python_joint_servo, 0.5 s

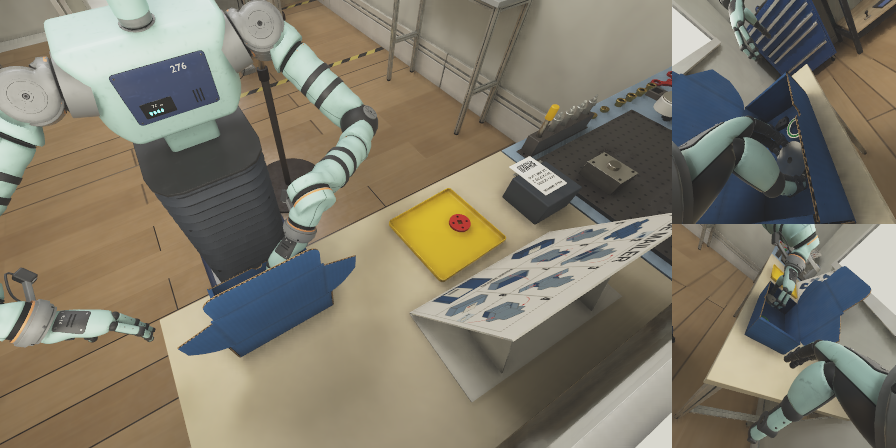R joints 41 56 -16 100 114 -95 -5, 511 -255 900, 0 0 -100, 41 91 0, 81, tips 12 -11 103, 18 89 104, 3 90 105. L joints 54 37 -42 98 88 -79 9, 510 53 832, -1 1 -100, -38 92 1, 37, tips 13 -13 104, 18 -63 105, 3 -61 105. Torso joints 208. Base. Camera 859 9 1463, -52 26 -81, 49 87 -4
right.servo_j([0.709, 0.982, -0.271, 1.743, 1.990, -1.655, -0.092])
right.gripper.move(0.081)
right.move_thumb(0.012, -0.011, 0.103)
right.move_index(0.018, 0.089, 0.104)
right.move_middle(0.003, 0.090, 0.105)
left.servo_j([0.940, 0.654, -0.741, 1.707, 1.535, -1.374, 0.161])
left.gripper.move(0.037)
left.move_thumb(0.013, -0.013, 0.104)
left.move_index(0.018, -0.063, 0.105)
left.move_middle(0.003, -0.061, 0.105)
torso.move(0.208)
base.move(0.000, 0.000, 0.000)

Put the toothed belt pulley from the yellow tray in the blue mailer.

right.servo_j([0.708, 0.981, -0.271, 1.741, 1.990, -1.655, -0.094])
right.move_thumb(0.012, -0.010, 0.104)
left.servo_j([0.881, 0.618, -0.753, 1.651, 1.461, -1.299, 0.077])
left.gripper.move(0.022)
left.move_thumb(0.014, -0.033, 0.100)
left.move_index(0.018, -0.049, 0.102)
left.move_middle(0.003, -0.054, 0.103)
